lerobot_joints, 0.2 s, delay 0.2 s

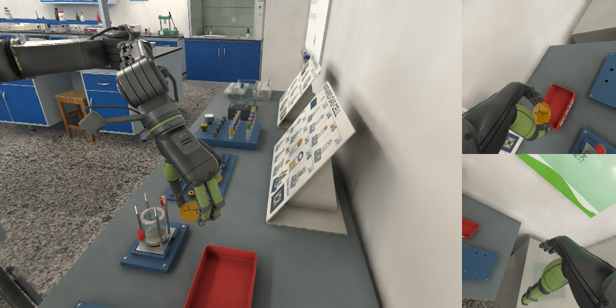R joints 116 37 -76 95 82 -98 56, 502 -148 423, 0 0 -100, 100 0 0, 96, tips 15 -12 123, 21 106 124, 4 106 125, -13 107 122, -28 104 102. L joints 96 52 -97 97 69 -57 38, 575 239 164, 1 5 -100, -97 23 0, 43, tips 15 -17 124, 23 -75 125, 6 -76 126, -10 -42 56, -22 -42 51. Torso joints 450. Base. Camera 787 -55 467, -38 79 -48, 90 44 1
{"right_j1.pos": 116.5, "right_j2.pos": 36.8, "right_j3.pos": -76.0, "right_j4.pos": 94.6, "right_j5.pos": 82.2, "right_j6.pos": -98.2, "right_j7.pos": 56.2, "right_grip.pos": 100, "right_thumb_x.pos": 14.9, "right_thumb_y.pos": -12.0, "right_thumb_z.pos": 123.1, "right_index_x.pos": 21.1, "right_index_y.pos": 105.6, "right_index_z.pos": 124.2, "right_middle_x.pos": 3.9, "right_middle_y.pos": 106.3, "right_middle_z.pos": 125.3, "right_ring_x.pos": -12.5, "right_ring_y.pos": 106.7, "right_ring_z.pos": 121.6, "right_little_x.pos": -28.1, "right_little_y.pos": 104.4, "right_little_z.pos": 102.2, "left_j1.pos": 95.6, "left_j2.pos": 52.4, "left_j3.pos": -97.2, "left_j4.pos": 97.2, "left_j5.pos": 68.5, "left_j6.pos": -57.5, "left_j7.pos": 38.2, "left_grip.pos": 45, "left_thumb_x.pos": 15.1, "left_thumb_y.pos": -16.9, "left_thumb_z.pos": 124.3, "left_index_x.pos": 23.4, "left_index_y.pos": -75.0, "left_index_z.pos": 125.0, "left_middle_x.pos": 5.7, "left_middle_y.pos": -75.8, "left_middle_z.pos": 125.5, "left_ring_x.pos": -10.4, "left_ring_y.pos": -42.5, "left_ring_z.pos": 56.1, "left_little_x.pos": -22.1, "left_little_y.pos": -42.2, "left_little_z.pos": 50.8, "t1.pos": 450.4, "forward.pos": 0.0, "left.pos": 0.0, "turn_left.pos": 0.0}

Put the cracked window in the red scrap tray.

{"right_j1.pos": 116.6, "right_j2.pos": 36.8, "right_j3.pos": -75.9, "right_j4.pos": 94.5, "right_j5.pos": 82.3, "right_j6.pos": -98.3, "right_j7.pos": 56.2, "right_grip.pos": 100, "right_thumb_x.pos": 14.9, "right_thumb_y.pos": -12.0, "right_thumb_z.pos": 123.1, "right_index_x.pos": 21.1, "right_index_y.pos": 105.6, "right_index_z.pos": 124.3, "right_middle_x.pos": 3.9, "right_middle_y.pos": 106.3, "right_middle_z.pos": 125.3, "right_ring_x.pos": -12.6, "right_ring_y.pos": 106.7, "right_ring_z.pos": 121.6, "right_little_x.pos": -28.2, "right_little_y.pos": 104.3, "right_little_z.pos": 102.2, "left_j1.pos": 86.2, "left_j2.pos": 43.9, "left_j3.pos": -94.5, "left_j4.pos": 71.8, "left_j5.pos": 96.9, "left_j6.pos": -44.7, "left_j7.pos": -16.6, "left_grip.pos": 30, "left_thumb_x.pos": 15.4, "left_thumb_y.pos": -28.8, "left_thumb_z.pos": 122.4, "left_index_x.pos": 22.9, "left_index_y.pos": -69.9, "left_index_z.pos": 124.2, "left_middle_x.pos": 5.6, "left_middle_y.pos": -69.7, "left_middle_z.pos": 124.2, "left_ring_x.pos": -10.1, "left_ring_y.pos": -42.3, "left_ring_z.pos": 56.3, "left_little_x.pos": -21.6, "left_little_y.pos": -41.8, "left_little_z.pos": 51.0, "t1.pos": 449.3, "forward.pos": 0.0, "left.pos": -0.1, "turn_left.pos": 0.0}
